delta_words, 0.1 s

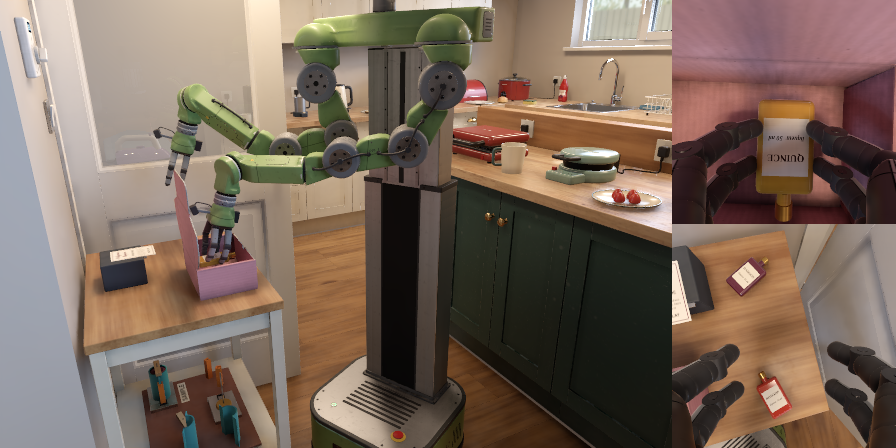R -507 363 1519, -34 94 1, -21 -9 97, 74, tips 18 -45 147, 18 45 147, -18 45 147, -18 -45 147. L -361 538 1310, -27 95 -14, -43 0 90, 35, tips 19 25 145, 18 -25 145, -18 -30 146, -18 33 147. Base. Camera 1394, -1 33 94, 100 3 0

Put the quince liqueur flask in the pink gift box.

R right 0 tipaway 0 close 1t500500500i500500500m500500500r500500500 L right 1 down 22 tipaway 0 close 15t500499500i500501499m500501500r500498500 B500500500
